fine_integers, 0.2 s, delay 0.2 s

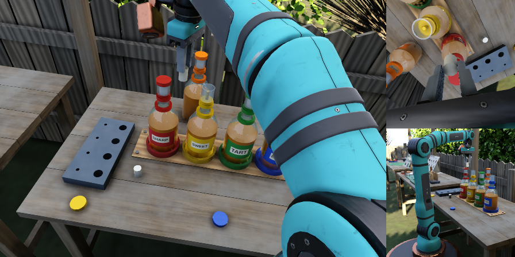R 556 54 352, 0 1 -100, -79 62 1, 23. Camera -23 169 691, 70 -19 -69, -18 -98 9
55629,5370,35222,-13704,28236,160,2321

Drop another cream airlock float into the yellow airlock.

54957,-1932,33902,-13715,28278,24,1935
